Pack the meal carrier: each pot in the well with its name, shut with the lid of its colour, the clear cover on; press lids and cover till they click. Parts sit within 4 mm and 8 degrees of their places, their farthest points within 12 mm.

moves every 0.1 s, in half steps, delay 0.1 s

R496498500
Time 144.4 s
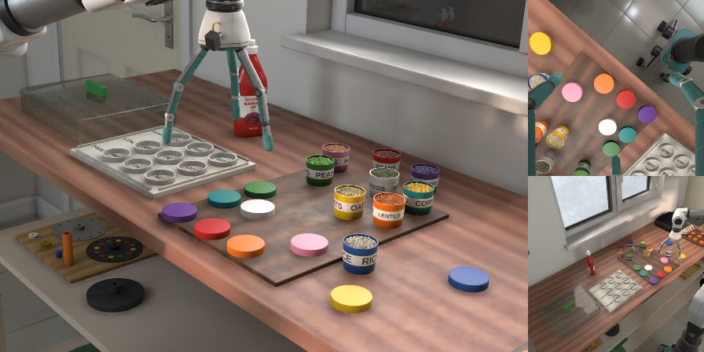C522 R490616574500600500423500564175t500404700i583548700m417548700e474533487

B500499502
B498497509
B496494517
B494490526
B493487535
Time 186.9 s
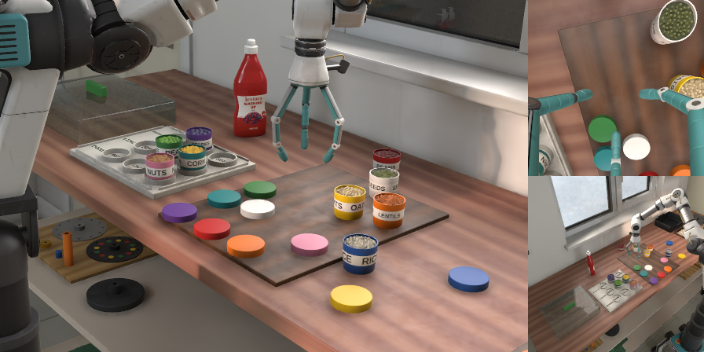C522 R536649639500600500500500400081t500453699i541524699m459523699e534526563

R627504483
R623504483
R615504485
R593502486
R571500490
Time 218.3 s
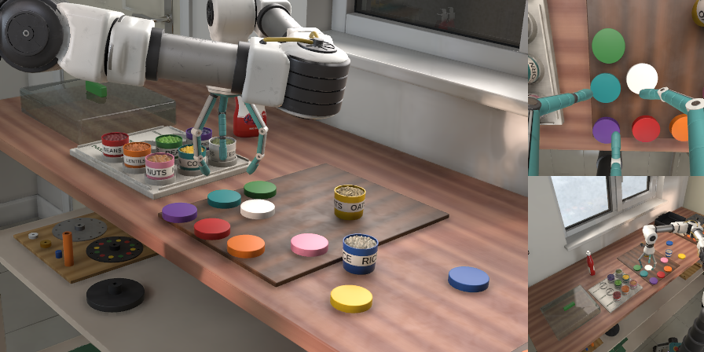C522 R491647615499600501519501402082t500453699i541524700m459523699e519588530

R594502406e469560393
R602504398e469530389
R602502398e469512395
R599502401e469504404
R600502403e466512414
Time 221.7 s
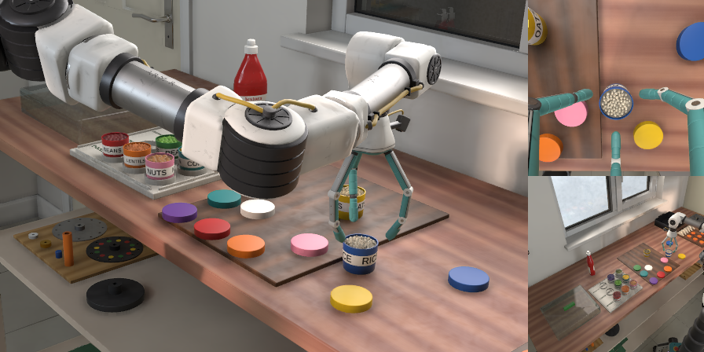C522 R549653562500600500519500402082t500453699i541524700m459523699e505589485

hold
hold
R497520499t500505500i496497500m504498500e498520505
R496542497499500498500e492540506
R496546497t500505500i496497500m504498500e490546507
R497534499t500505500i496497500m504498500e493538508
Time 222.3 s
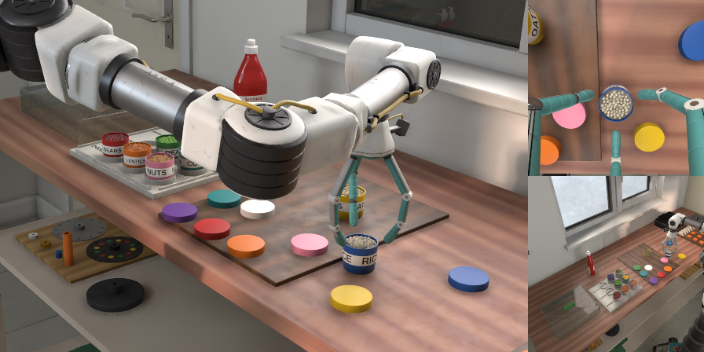C522 R549658562500600500519500402073t500457699i537521700m462522699e503594485

R496516502t500505500i495498500m504498500
Rt500505500i495498500m504498500
Rt500505500i495498500m504497500
Rt500504500i496497500m504497500
Rt500504500i495497500m504497500e501508506
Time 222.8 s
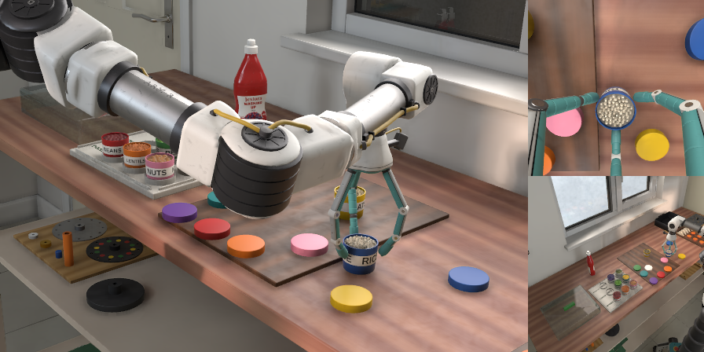C522 R549661562500600500519500402059t500465699i531518700m468518699e503596485

R497494499t500500501i495497500m504498500e497518508
R497478499t500501500i498498499m502499500e497526512
R498456501t500506499i493495498m507496499e501524515
R496426502t500512497i488493496m512493497e509508518
R496404502t500512497i485492496m514492496
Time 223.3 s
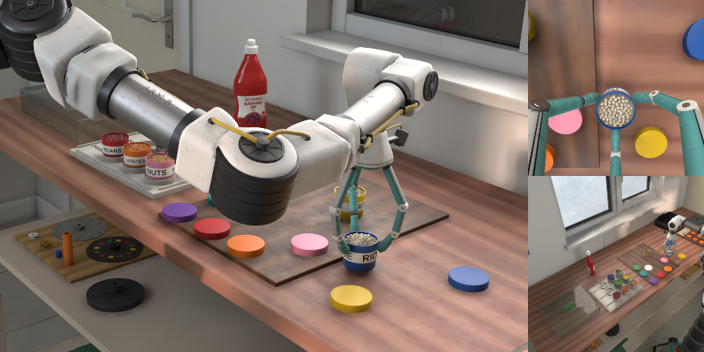C522 R549655562500600500518500402054t500467699i529516699m470517700e502600487

R496406502m514492496
R496422500
R497452499
R498476501i486491496
hold
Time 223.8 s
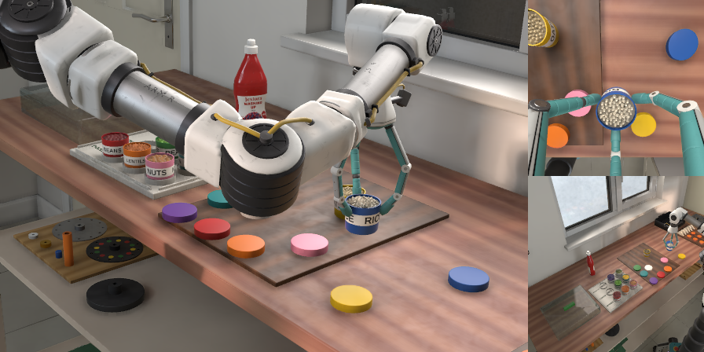C522 R549641562500600500519500402053t500468699i528517699m471516699e505597489

hold
hold
B500500501
B502500510
B505500527
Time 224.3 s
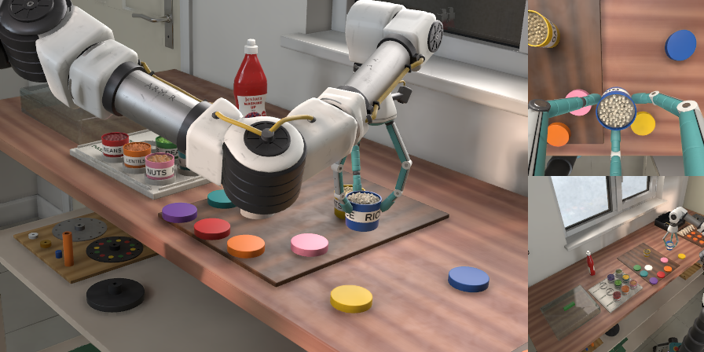C522 R548641564500600500520500402053t500468699i528517699m471516699e505597491

B509501544
B511501556
B512502561
B512502557
B510502546
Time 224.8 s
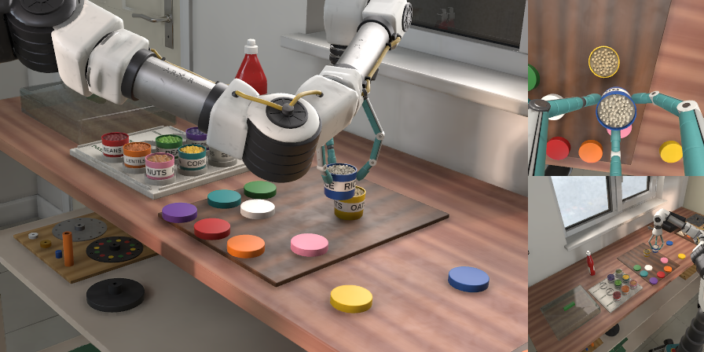C522 R538641607500600500540499408053t500468699i528517699m471516699e511597522

B506501530
Rm515493497
hold
hold
hold
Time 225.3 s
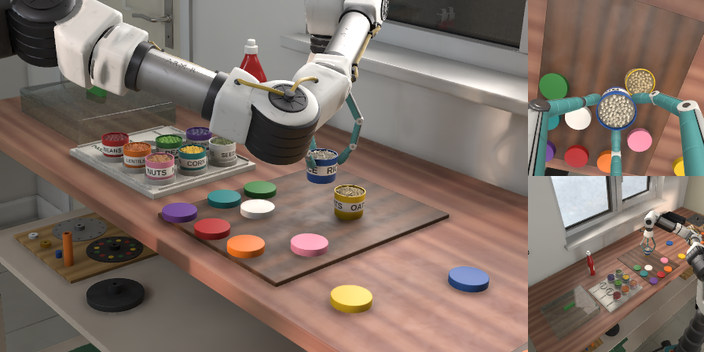C522 R535641613500600500543500410053t500468699i528517699m471517699e511597531

hold
hold
R483496510500494500500
R466496527500490500500
R440496551500486500500
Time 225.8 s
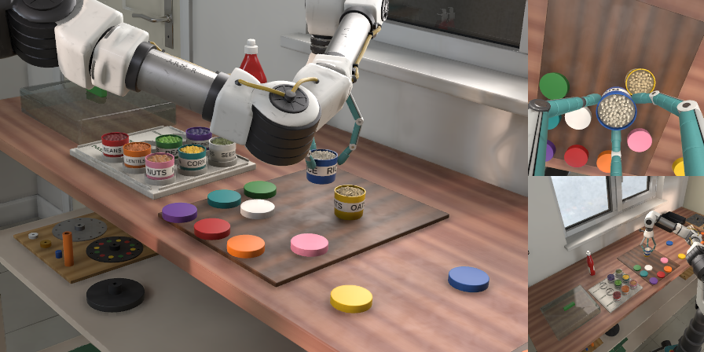C522 R532641615500600500546500411053t500468699i528517699m471517699e511596532

R421496567500484500500
R407498578500484500500
R400498583500484500500
R398498587500484500500
R398496587501484502500
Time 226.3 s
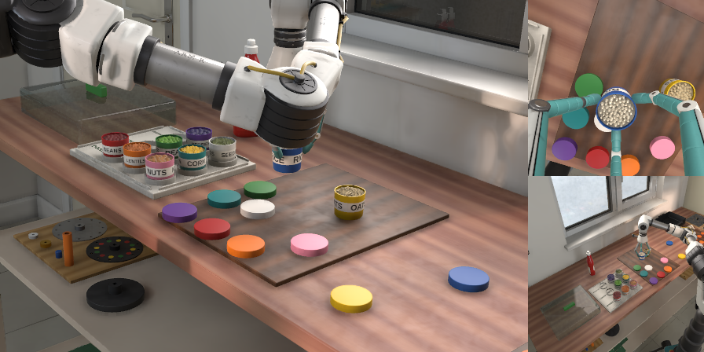C522 R514641631501600499556499417053t500468699i528517699m471517699e515592545

R398496587501484502500
R399496586501484502500m514492496
R398498584501484502500
R398498584501484502500
R397498585501484502500
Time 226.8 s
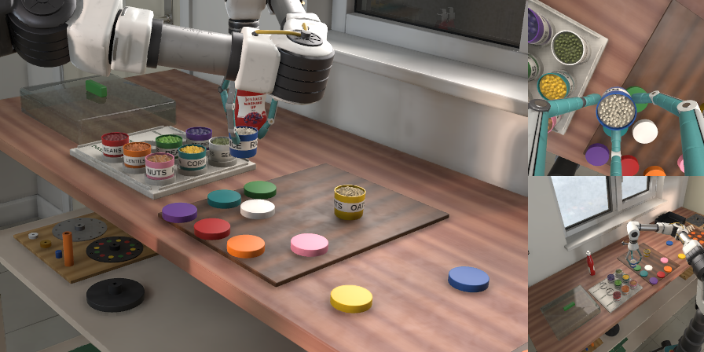C522 R492642649501600499565499424053t500468699i528517699m471517699e517580566

R397496585503484501500
R398496584503484501500
R398498584503484501500
R398498584501486502500e453402618
R398498584501486502500e439400618
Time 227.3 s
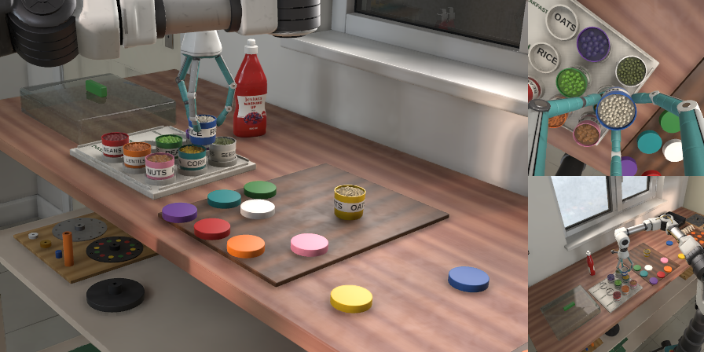C522 R470642668501600499574499433053t500468699i528517699m471517699e511559591

R401496585501484502500e428408614
R400498583503484501500e420422610
R403498580503484501500e414438603
R408498575503484501500e414450593
R423498561503484501500e423462575
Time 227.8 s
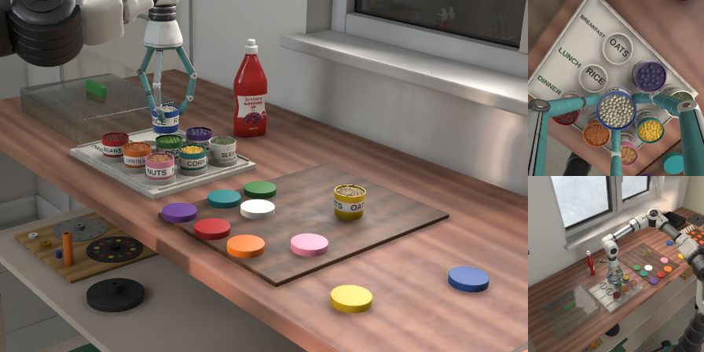C522 R446642688501600499582499443053t500468699i528517699m471517699e493541615

R442498546503486501500
R466496525503490501500
hold
hold
hold
